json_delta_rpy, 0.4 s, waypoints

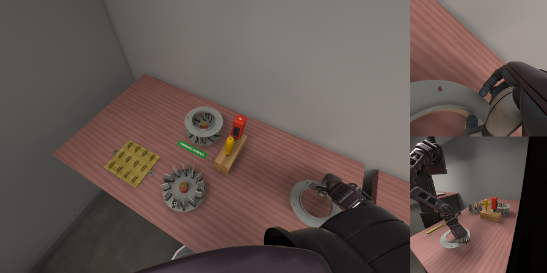R 253 -524 60, 0 0 -100, 67 -74 0, 19, tips 14 17 92, 14 59 91, 6 38 53, -8 36 47, -19 35 44. Base. Head -14 56. Camera 122 -30 797, 53 -12 -84, -23 -97 -1

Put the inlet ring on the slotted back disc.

{"arm": {"position": {"x": -3.6, "y": 5.4, "z": 4.4}, "rotation": {"roll": -0.2, "pitch": -0.1, "yaw": 0.0}, "grip": 0.05, "thumb": {"thumb_x": 0.3, "thumb_y": 12.8, "thumb_z": -5.9}, "index": {"index_x": 2.3, "index_y": -12.5, "index_z": -5.2}, "middle": {"middle_x": 0.0, "middle_y": 0.0, "middle_z": -0.1}, "ring": {"ring_x": 0.0, "ring_y": 0.1, "ring_z": -0.3}, "little": {"little_x": 0.2, "little_y": 0.0, "little_z": 0.0}}, "base": {"forward": -23.9, "left": 88.2, "turn_left": -9.5}}
